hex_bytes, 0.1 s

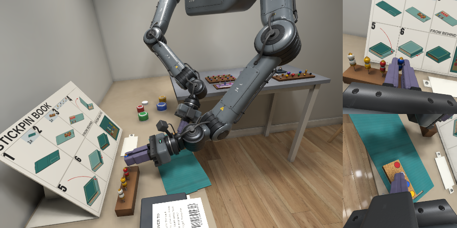R -3 417 568, -44 70 -56, -86 -50 4, 0. L -160 370 406, -97 19 -15, -15 2 99, 12. Base. Camera 453, -4 48 87, 100 8 0

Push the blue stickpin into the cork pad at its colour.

800800800800800800FFF85982A7F381E7857EEFF1800800800
